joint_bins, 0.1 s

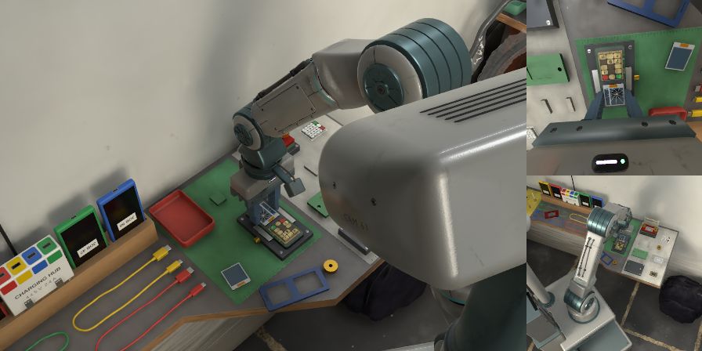R joints -20 29 11 112 -8 39 2, 469 229 34, 0 1 -100, -55 83 1, 36. Torso joints 460. Base. Camera -244 313 952, 65 -8 -75, -16 -99 -4

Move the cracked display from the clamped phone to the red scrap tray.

128 126 129 127 129 131 128 73 128 128 128 128
